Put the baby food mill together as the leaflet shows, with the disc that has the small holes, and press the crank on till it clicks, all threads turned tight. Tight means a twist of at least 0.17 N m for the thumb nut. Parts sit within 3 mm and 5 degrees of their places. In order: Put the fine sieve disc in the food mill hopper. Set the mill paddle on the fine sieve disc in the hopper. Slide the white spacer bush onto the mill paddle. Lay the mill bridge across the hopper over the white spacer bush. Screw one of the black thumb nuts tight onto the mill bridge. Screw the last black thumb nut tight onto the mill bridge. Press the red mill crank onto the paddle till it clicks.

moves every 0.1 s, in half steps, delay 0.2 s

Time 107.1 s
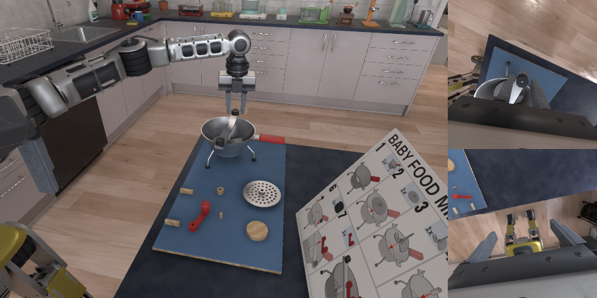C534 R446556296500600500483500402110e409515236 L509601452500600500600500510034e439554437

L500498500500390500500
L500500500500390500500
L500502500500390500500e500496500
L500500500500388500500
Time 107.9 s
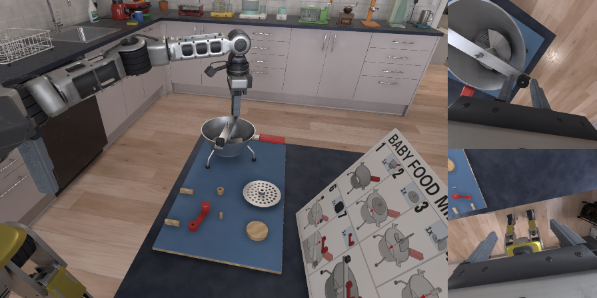C534 R446556296500600500483500402110e409515236 L509601452500600500480500598034e439553437

L500498500500390500500
L500500500500388500500
L500502500500388500500e500498500
L500500500499390498500
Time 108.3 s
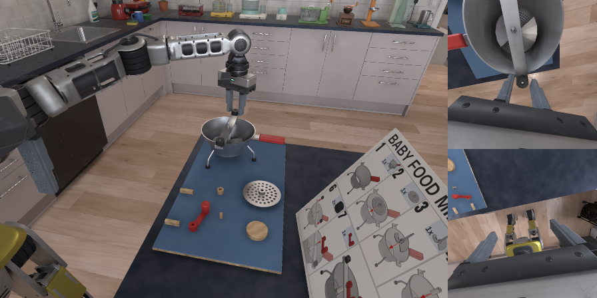C534 R446556296500600500483500402110e409515236 L509601453500600500414500550034e439553437

L500498500499390498500
L500500500500390500500e499494498
L500502500500390500500
L502500499500396500500
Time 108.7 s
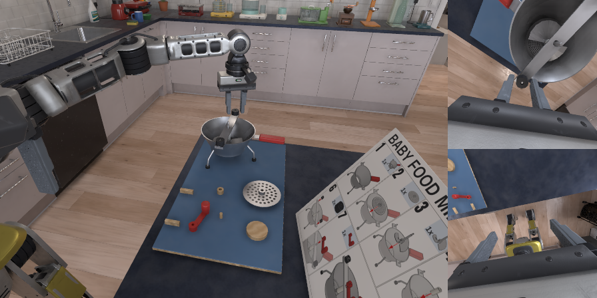C534 R446556296500600500483500402110e409515236 L509601453500600500405500470034e439553437

L500500500500436500500
L500500500500478500500
hold
hold
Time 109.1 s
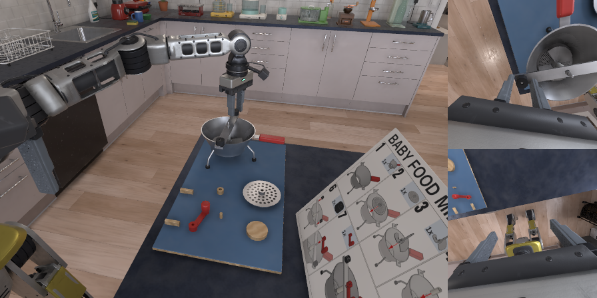C534 R446556296500600500483500402110e409515236 L509602453500600500438500421034e439552437

L500500500500500500466
hold
hold
hold
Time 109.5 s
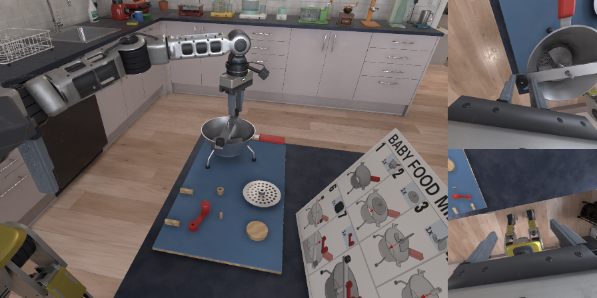C534 R446556296500600500483500402110e409515236 L509601453500600500439500421024e439552437

L500500500500508500500
L500500500500548500500
L500500500500588500500e500500500
L500500500500606500500
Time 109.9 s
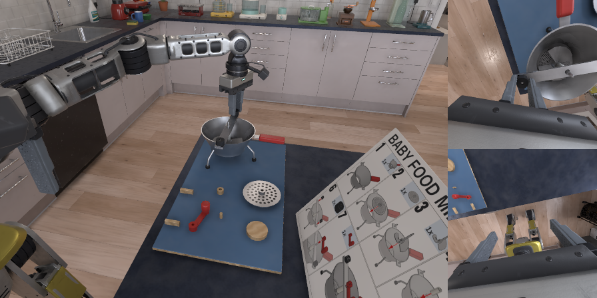C534 R446556296500600500483500402110e409515236 L509601453500600500434500425023e439552437

L500500500500610500500
L500500500500610500500e500500500
L500500500500610500500
L500500500500612500500
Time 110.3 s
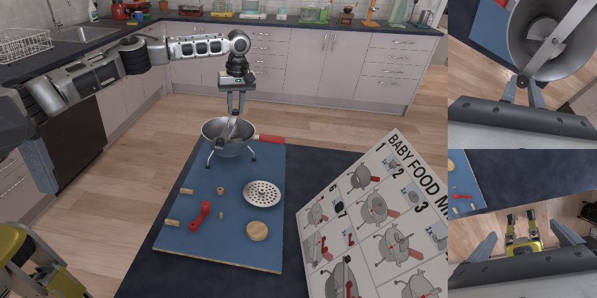C534 R446556296500600500483500402110e409515236 L509601453500600500400500495023e439553437

L500500500500612500500
L500500500500610500500e502498499
L500500500500610500500
L500500500500610500500
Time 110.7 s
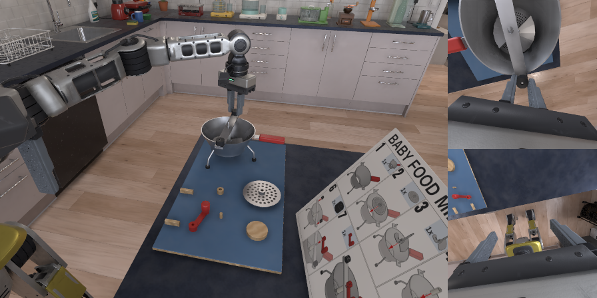C534 R446556296500600500483500402110e409515236 L509602453500600500430500571023e439553437

L500500500500610500500
L501500498500610500500e499496498
L501500498500610500500
L501500498500612500500
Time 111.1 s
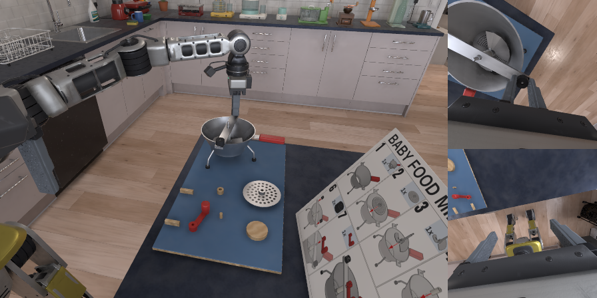C534 R446556296500600500483500402110e409515236 L509602453500600500505500600023e439554438

L500500500500612500500
L500500500500610500500
L499500498500610500500e498496501
L499500498500610500500
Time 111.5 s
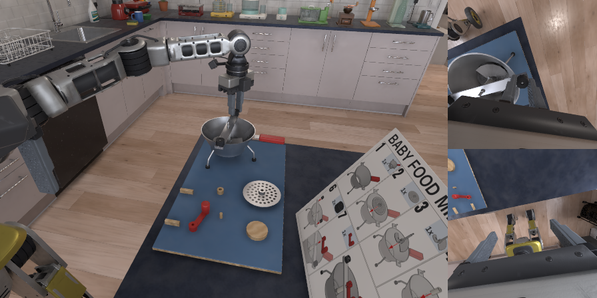C534 R446556296500600500483500402110e409515236 L509602453500600500578500563023e439554438

L501500498500612500500
L499500498500612500500
L499500498500610500500
L499500498500610500500e502498501
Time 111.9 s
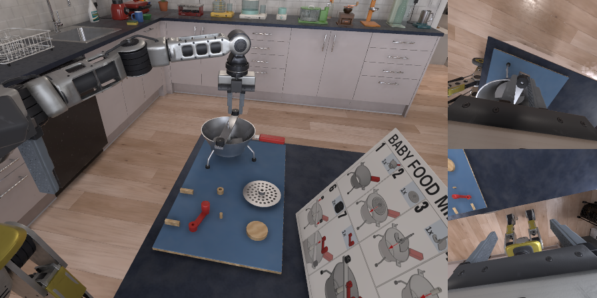C534 R446556296500600500483500402110e409515236 L509602453500600500599500485023e439554437

L499500498500608500500
L499500498500594500500
L498500501500572500500
L498500501500542500500
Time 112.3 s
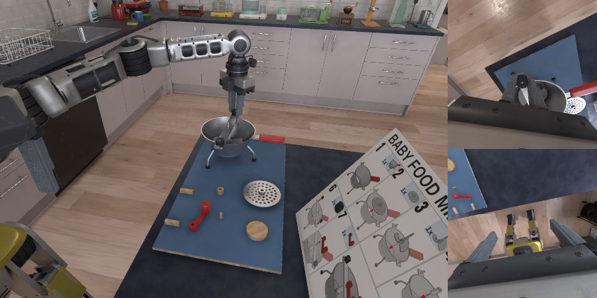C534 R446556296500600500483500402110e409515236 L509602452500600500558500419024e439554438

hold
hold
hold
hold
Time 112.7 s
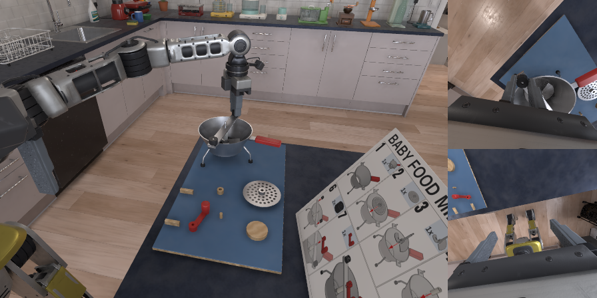C534 R446556296500600500483500402110e409515236 L509602452500600500536500407023e439555438

L499500502500510500500
L499500502500518500500
hold
L499500502499504502500
hold
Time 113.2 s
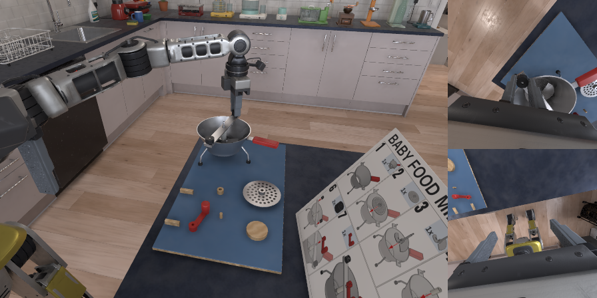C534 R446556296500600500483500402110e409515236 L509602452501600500529500404023e439555438

L497500503500500500500
L497500503
hold
hold
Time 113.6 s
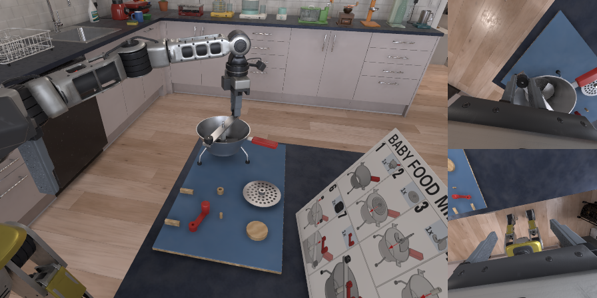C534 R446556296500600500483500402110e409515236 L509602452500600500527500404023e439555438

L499500502501500502510
hold
hold
hold
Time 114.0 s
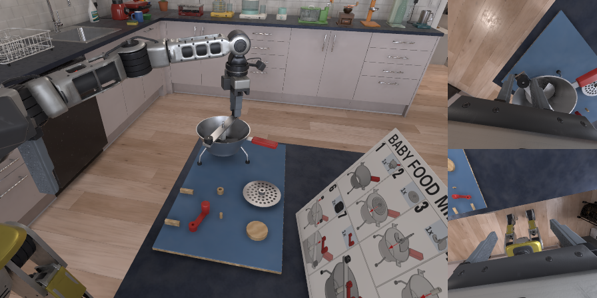C534 R446556296500600500483500402110e409515236 L509602453500600500527500404033e439555438

L500500500500494500500
L500500500500466500500
L501500498500434500500e501494498
L501500498500420500500
